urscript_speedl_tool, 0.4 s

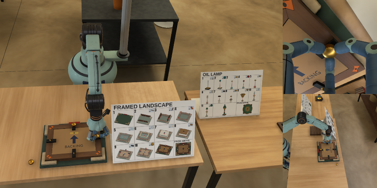R -136 1177 953, 0 100 0, 45 0 -89, 19, tips 0 -18 132, 16 8 132, -15 9 132. Base. Camera 1221, 5 67 74, 100 -8 0

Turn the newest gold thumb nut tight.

speedl(in_tool([-0.001, 0.000, 0.001, 0.00, 0.00, 1.85]), a=5)
rq_move(247)
set_thumb([0.000, -0.008, 0.003])
set_index([0.008, 0.006, 0.006])
set_middle([-0.005, 0.005, 0.004])
set_base([0.000, 0.000, 0.000])
